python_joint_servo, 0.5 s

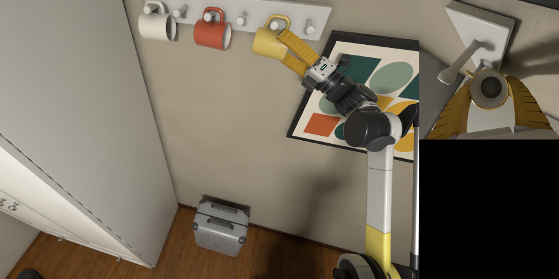R joints 32 21 52 -70 -50 -47, 700 -194 1702, 93 27 26, 36 -47 -80, 76. Torso joints 73. Camera 271 281 2002, 55 -32 -77, -49 -87 1
arm.servo_j([0.554, 0.366, 0.899, -1.227, -0.871, -0.817])
arm.gripper.move(0.076)
torso.move(0.073)

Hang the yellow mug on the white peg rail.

arm.servo_j([0.559, 0.356, 0.907, -1.229, -0.877, -0.814])
arm.gripper.move(0.092)
